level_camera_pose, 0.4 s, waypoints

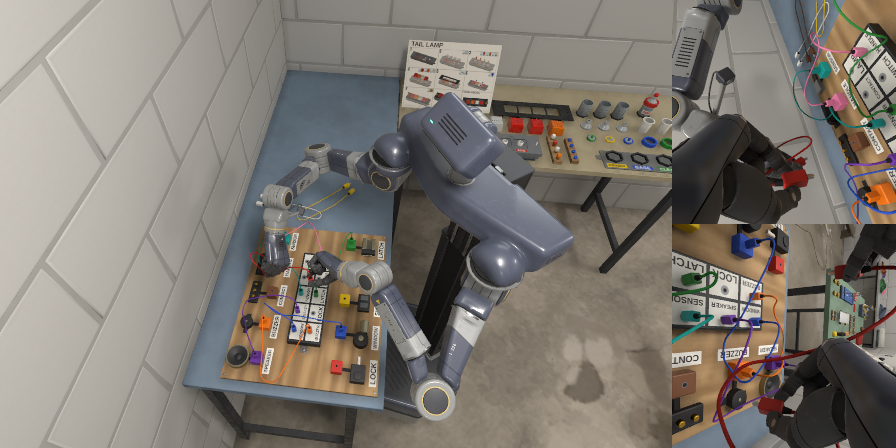R -208 1095 671, -55 81 -19, 54 18 -82, 3, tips 15 33 124, 16 57 126, 7 45 63, -10 43 56, -22 42 51. L -70 1038 611, -73 67 -14, 19 0 -98, 2, tips 15 -35 124, 16 -59 125, 6 -45 63, -10 -43 56, -22 -42 51. Base. Camera 1289, 0 79 61, 100 0 0
R448774418445581481554518418003t500500500i500500500m500500500r500500500l500500500 L482759403427567486519500402002t500500500i500500500m500500500r500500500l500500500 B500500500

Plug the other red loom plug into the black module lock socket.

R448774418445581481554518418000t501513496i502486495 L482793403426567489519505402000t501487495i502514495l501501500
